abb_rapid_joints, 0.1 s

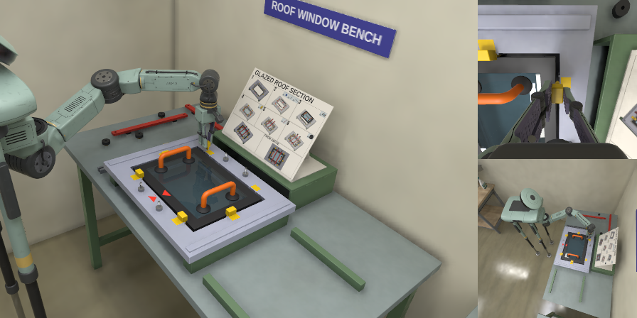R joints -20 111 93 68 -110 -95 -131, 817 -161 148, 0 1 -100, 99 -13 0, 19. Torso joints 605. Base. Camera -147 -1172 953, 64 55 -53, 69 -72 8
MoveAbsJ [-20.1,111.0,93.3,68.1,-110.4,-95.1,-130.9], vmax, fine, tool0;
g_MoveTo 19.0;
Set_torso [604.9];
Set_base [0.0,0.0,0.0];

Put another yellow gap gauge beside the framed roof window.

MoveAbsJ [-20.4,110.1,93.6,69.0,-109.7,-93.9,-131.3], vmax, fine, tool0;
g_MoveTo 11.1;
Set_base [0.1,0.0,0.0];
